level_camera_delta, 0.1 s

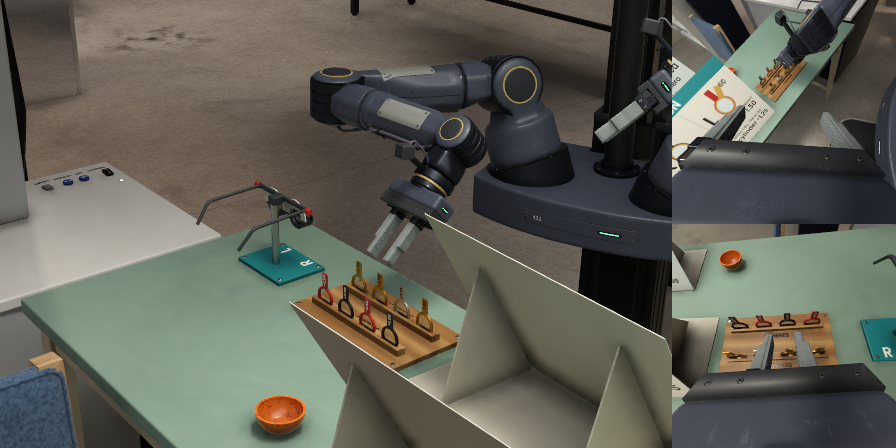R 70 775 1590, -58 68 -45, -62 0 78, 30. L 405 569 1576, -76 65 0, 28 32 91, 110. Camera 1686, 0 41 91, 100 1 0

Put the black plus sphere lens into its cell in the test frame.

R468522482502502496500 L500500500
